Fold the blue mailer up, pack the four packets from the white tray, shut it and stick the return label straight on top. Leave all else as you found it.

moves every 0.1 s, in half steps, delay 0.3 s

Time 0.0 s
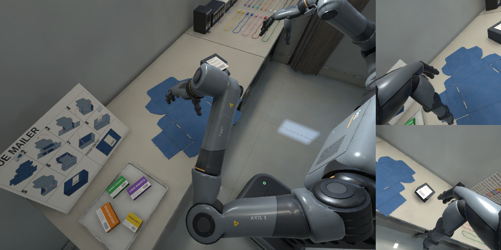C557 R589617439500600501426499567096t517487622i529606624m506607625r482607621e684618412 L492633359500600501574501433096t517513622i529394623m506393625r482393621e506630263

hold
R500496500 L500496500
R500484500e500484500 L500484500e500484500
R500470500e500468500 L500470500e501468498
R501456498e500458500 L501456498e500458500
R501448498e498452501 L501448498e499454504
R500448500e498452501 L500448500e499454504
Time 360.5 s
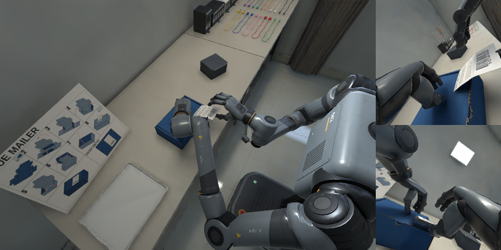C557 R522658373433561543459422547044t517514623i526576625m506576625r485576621e636685381 L491669379498591541502541409026t516477624i525434625m506435625r486434621e520664257

L469466428t499488499
L463470418t498489499
Rt500499500 L462470416t499494499
Rt499499500 L462470418
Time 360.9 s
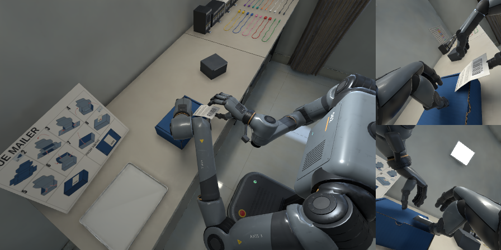C557 R521658373433561543459422547042t517517624i526576625m506576625r485576621e636685381 L490662372498591541503541409032t518483625i525434625m506435625r486434621e518662252

L462472418
Rt499499500 L462470418
Rt500499500 L462470418
L462470418
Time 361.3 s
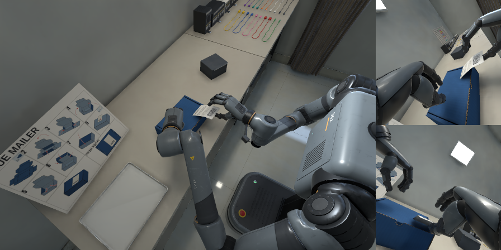C557 R521658373433561543459422547043t517516624i526576625m506576625r485576621e636685381 L482655354498591541503541409021t517472624i525434625m506435625r486434621e519658240

Rt500499500 L464474423
L479484453
L491494485
hold
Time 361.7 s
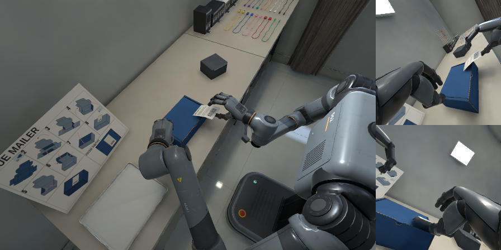C557 R521658373433561543459422547043t516516624i526576625m506576625r485576621e636685381 L473648333498591541503541409021t517472624i525434625m506435625r486434621e521653228

L499500502
Rt501499500
Rt501500500i500499500m500498500r500499500
Rt500501500i500495500m500494500r500495500
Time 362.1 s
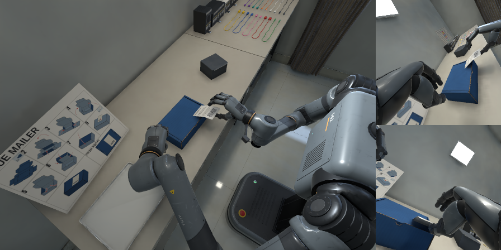C557 R521658373433561543459422547044t516515624i526576625m506576625r485576621e636685381 L471646329499591541503541409021t517472624i525434625m506435625r486434621e521652227

hold
R499500502i500495500m500494500r500495500
R498502501i500495500m500494500r500495500
Ri500495500m500494500r500495500
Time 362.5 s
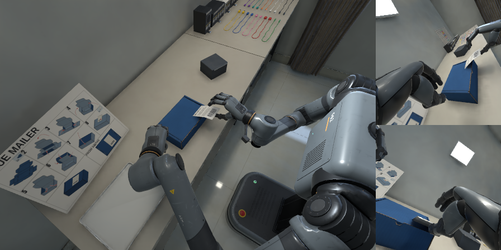C557 R521658373433561543459422547042t517515624i526574625m506573625r485574621e636685381 L471646329499591541503541409021t517472624i525434625m506435625r486434621e521652227

Ri500495500m500494500r500495500
R499500502i500495500m500494499r500495500
R498502501i500495500m500494499r500495500
Ri500495500m500494500r500495500
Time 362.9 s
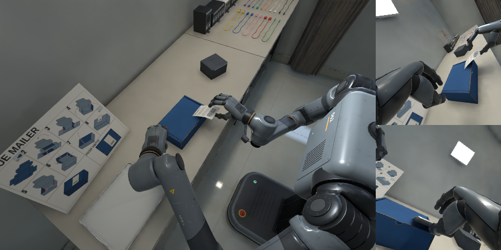C557 R521659373433561543459422547034t517516624i525567625m506566625r486568621e635685381 L471646329499591541503541409021t517472624i525434625m506435625r486434621e521652227

Ri500495500m500495500r500495500
Ri500495500m500495500r500495500
Ri500495500m500495500r500495500
Ri499495500m500496500r500494500
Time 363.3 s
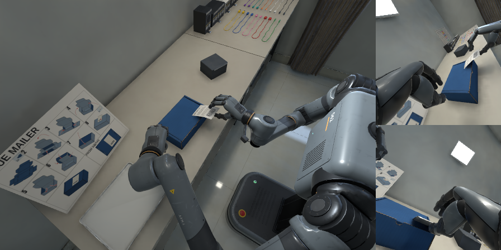C557 R521659373433561543459422547027t517516624i525562625m506558624r486562621e635685381 L471646329499591541503541409021t517472624i525434625m506435625r486434621e521652227

Ri499495500r500494500
Rt500507499i500499499m500500499r501493500
Rt501511499i500498498m500499499
Rt501512498i500498498
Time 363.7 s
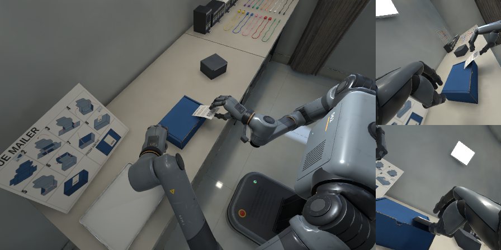C557 R521659373433561543459422547021t517516624i524556625m506552625r487555621e635685381 L471646329499591541503541409021t517472624i525434625m506435625r486434621e521652227

Rt501509499i500497499m500497499
Rt500506500i500497500m500497500r500499500
Rt500502500
Rt499499501i500499501
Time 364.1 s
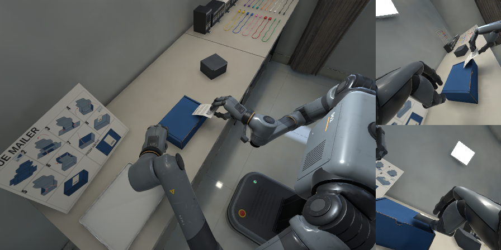C557 R521659373433561543459422547010t517525623i524552623m506551624r487549621e635685381 L471646329499591541503541409021t517472624i525434625m506435625r486434621e521652227

Rt499500500i500499500m500498500
Ri500498500m500498500
Rt500502500m500498500
Rt500503500i500498500
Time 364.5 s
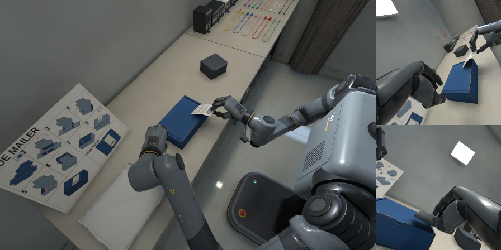C557 R521659373433561543459422547003t518530622i524550623m506548624r487548621e635685381 L471646329499591541503541409021t517472624i525434625m506435625r486434621e521652227

hold
Rt500504500i500497500m500499500
Rt501505499i500497499
R500498500t501507498i500495498m500498499
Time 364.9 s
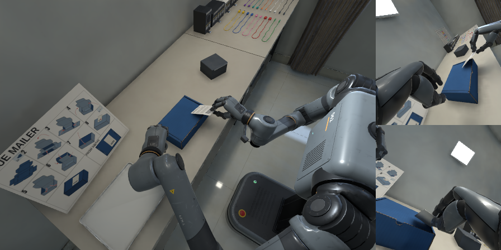C557 R521659373433561543459422547000t517531623i524548624m506546624r487548621e635685381 L471646329499591541503541409021t517472624i525434625m506435625r486434621e521652227

R500496500t501508497m500497498
R498490499t501510497i500497499
R496482501t501511497 L499500502
R493472502 L495510519
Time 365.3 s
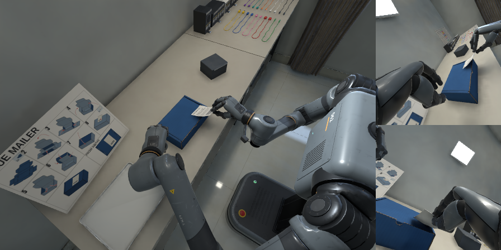C557 R521659373433561543459422547000t517532623i523545623m506547624r487548621e635685381 L471646329499591541503541409021t517472624i525434625m506435625r486434621e521652227

R487464501i500496498 L492522539
R472468503m500496498 L489526549
R457476505 L487526550500498500500
R445486506500498500500 L489526551
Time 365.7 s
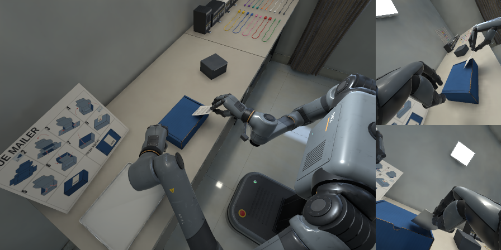C557 R520655373433561543459422547000t517533623i523546623m506546624r487548621e633685380 L470647331499591541503541409021t517472624i525434625m506435625r486434621e520652228

R441494503e449490505 L489526551
R441496505500498500500 L489526551
R440496507 L489526551
R439496505500498500500 L489526549499498502500
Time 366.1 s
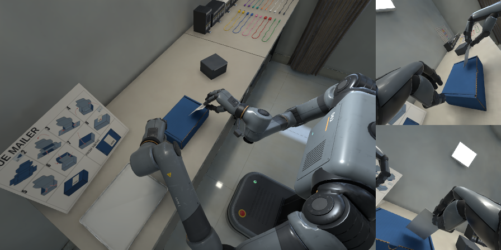C557 R511649374433561542458422547000t517534622i523546623m506546624r487548621e622685379 L468653342499591540503540409021t517472624i525434625m506435625r486434621e517654236

R441496503 L490526547
R464498503 L492516529
L497504510
hold
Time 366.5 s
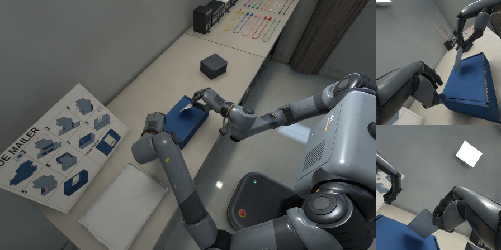C557 R498649375433561542458422547000t517534622i523546623m506546624r487548621e611682379 L465659353498592540504540409021t517472624i525434625m506435625r486434621e515655245

L502498499
hold
hold
R496502499513496491500 L503500503491510502500
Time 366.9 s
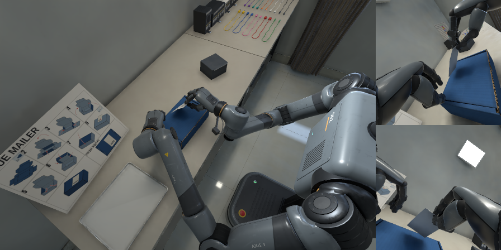C557 R493648376433561542458422547000t517534622i523546623m506546624r487548621e607681379 L464661357498592540504540409021t517472624i525434625m506435625r486434621e514655248

R494506498525494484500 L506498508481518503500
R496520499520494487500 L506496510474522504500
R501534498511496490500e512498516 L506498510474524506500
R508540494 L506498508476524506500
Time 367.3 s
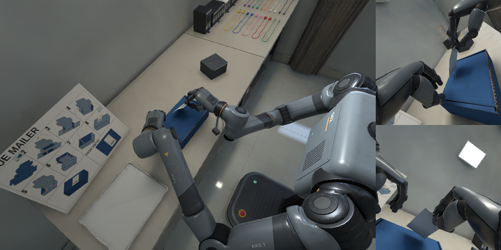C557 R493648375434562543455422543000t517534622i523546623m506546624r487548621e607680379 L464661357498592538501538408021t517472624i525434625m506435625r486434621e513654249

R513540491 L506498508476522504500
R515538489 L506496508474522504500
R515534489 L506496508474522506500
R515532489 L508498508476522506500
